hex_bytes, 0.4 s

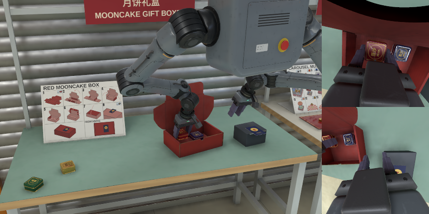R 362 626 1458, -32 91 27, 85 15 51, 41. L 96 718 1417, -16 94 30, 89 0 46, 57. Base. Camera 775, 0 37 93, 100 1 0

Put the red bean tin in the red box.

80080080080080080091A77C7F79788008008007EB800800800
